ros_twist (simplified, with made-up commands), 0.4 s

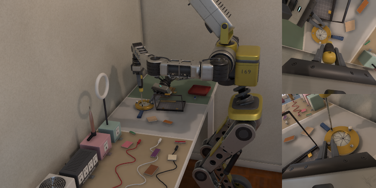R 477 -42 39, 37 79 -50, 91 -42 1, 13. L 523 14 187, 0 0 -100, -8 100 0, 33. Base. Camera -141 1696 949, 33 -84 -42, -94 -33 -8

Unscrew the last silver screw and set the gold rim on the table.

right_twist: {linear: {x: 0.000, y: 0.000, z: 0.000}, angular: {x: 0.00, y: 0.00, z: 0.00}}
right_gripper: {position: 0.000}
left_twist: {linear: {x: -0.003, y: 0.003, z: -0.006}, angular: {x: 0.00, y: 0.00, z: 1.53}}
left_gripper: {position: 0.000}
cmd_vel: {linear: {x: 0.000, y: 0.000}, angular: {z: 0.000}}
